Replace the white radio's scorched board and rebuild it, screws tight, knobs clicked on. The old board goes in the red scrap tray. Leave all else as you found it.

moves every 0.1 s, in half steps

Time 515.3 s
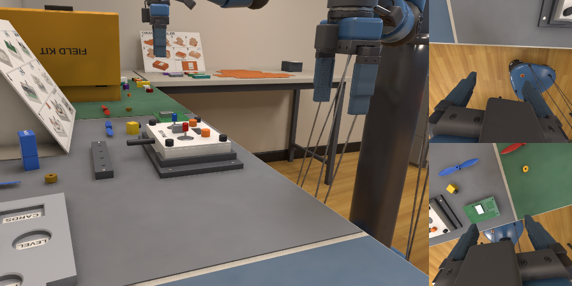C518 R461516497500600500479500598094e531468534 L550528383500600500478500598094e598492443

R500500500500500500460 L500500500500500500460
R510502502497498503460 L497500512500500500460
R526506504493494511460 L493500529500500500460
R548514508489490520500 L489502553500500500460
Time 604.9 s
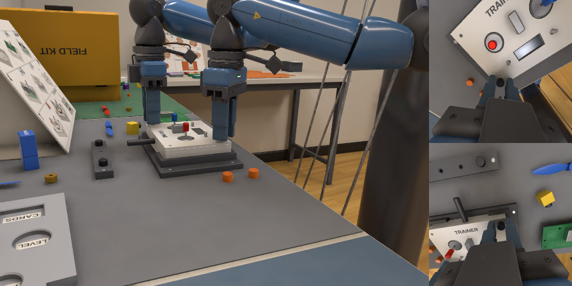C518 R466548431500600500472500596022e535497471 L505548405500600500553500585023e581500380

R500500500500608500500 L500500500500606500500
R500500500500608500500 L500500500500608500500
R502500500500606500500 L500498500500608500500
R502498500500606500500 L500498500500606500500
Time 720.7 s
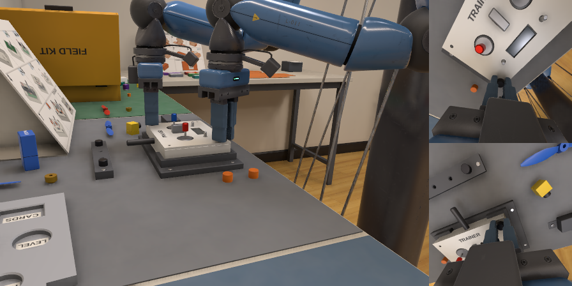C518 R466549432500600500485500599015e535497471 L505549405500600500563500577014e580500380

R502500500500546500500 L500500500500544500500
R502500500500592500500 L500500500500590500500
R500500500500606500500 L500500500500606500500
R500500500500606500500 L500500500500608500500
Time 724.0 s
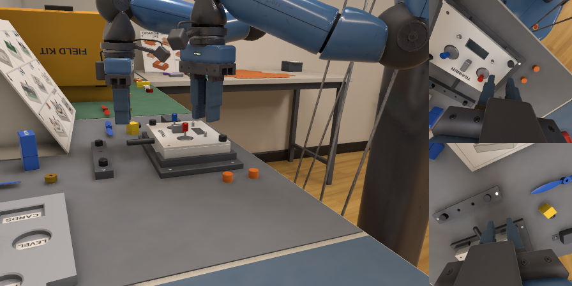C518 R452546424500600500485500599025e521491463 L496539402500600500575500434025e570499383

R477510486498400500500 L436518482500394500500
R479510486500402500500 L436518482500394500500
R477510486500402502500 L437516480500394502500
R479510486500400500500 L437516480500394502500
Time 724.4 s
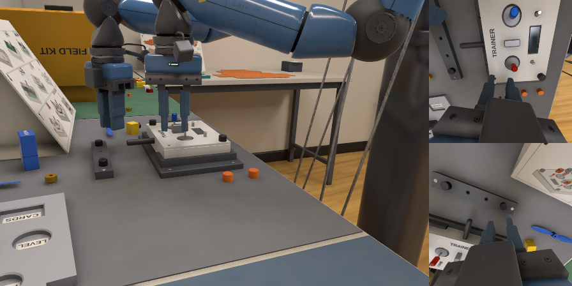C518 R446549421500600500415500553025e516488460 L481543398500600500598500520025e558497384

R478508488500400500500 L436518482500394500500
R478508488500404500500 L436518482500396500500
R480508489500416500500 L437518480500396502500
R484506490500432500500 L436518482500394502500
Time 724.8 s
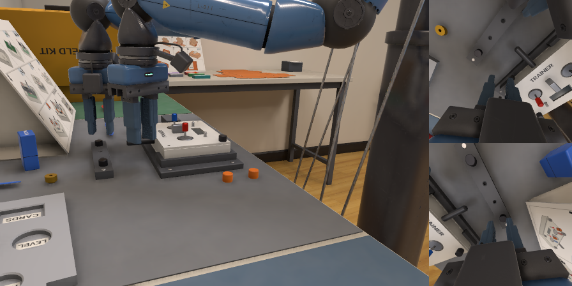C518 R441551418500600500401500484025e510484457 L466548393500600500553500585025e545492384

R493504496500462500500 L436516482500394502500
R498500500500488502500 L438514482500400500500
L452512486500420500500
R500500500500500500500 L468508490500442502500
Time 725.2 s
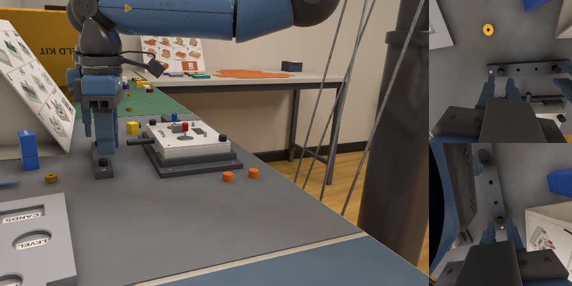C518 R440552417500600500406500467025e509483457 L453551390501600500483500599025e532484383

L485504494500470502500
R502498500
hold
L502500500500500500500
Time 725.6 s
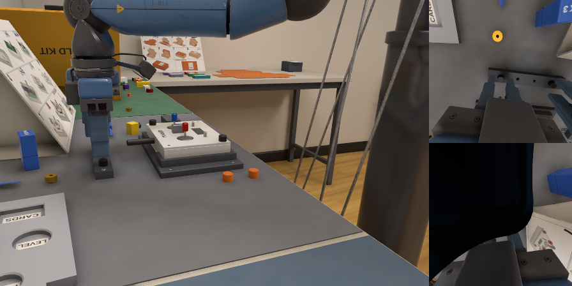C518 R440552417500600500406500467025e509483457 L451552389500600500470500595025e530483383

hold
R500502500
R500508500 L501508502
R500516498 L503516503
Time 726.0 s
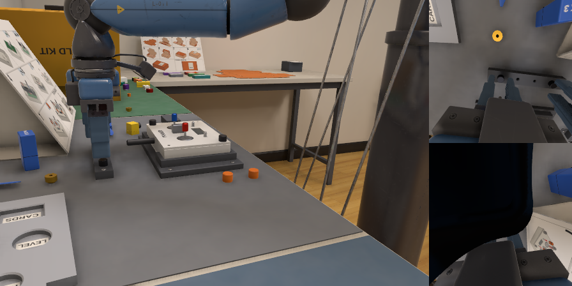C518 R440552417500600500406500467025e509483456 L451552389500600500469500595025e530483383

R502520499 L502522500
R502520500 L500522500
R500512500 L500512500
R500504500
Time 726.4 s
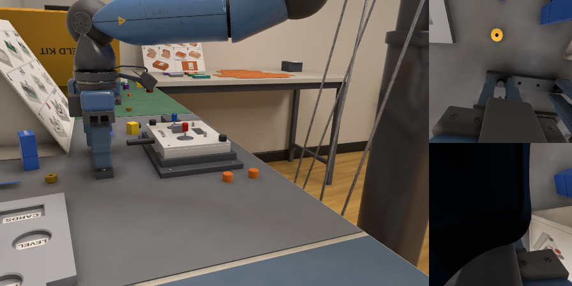C518 R440557417500600500406500467025e509482456 L451557389500600500470500595025e529482383

hold
R500498500500500500475 L502500500500500500475
hold
R500500500
L500498500
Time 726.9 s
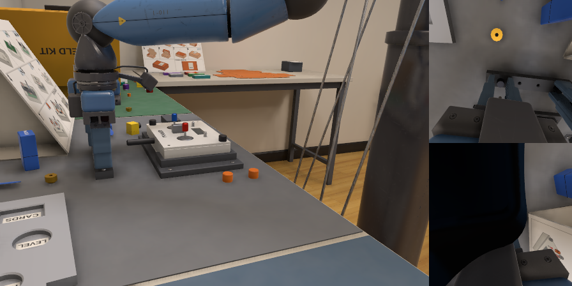C518 R440557417500600500406500467018e508482456 L451557389500600500470500595025e530482383

hold
hold
hold
hold
R500484500
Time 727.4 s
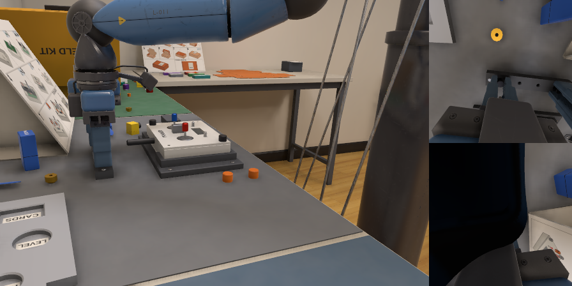C518 R440556417500600500406500467015e508482456 L451557389500600500470500595014e530482383

R502468500
R509452504
R522444510500494500500 L500496500
R544450521500464500500 L500486500
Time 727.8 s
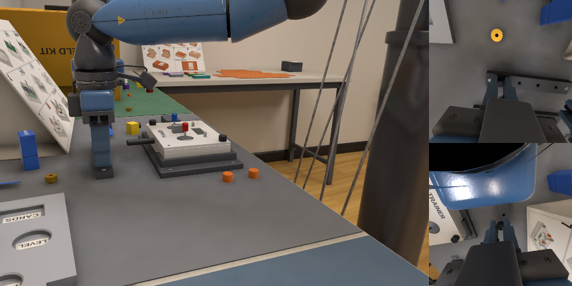C518 R444546419499600500408499462015e512485458 L451556389500600500470500595014e530482383

R566466531500432498500 L502472500
R585480540500418498500 L508464502
R594486544500414498500 L514462503500494500500
R599490548500412500500 L519470505500462500500
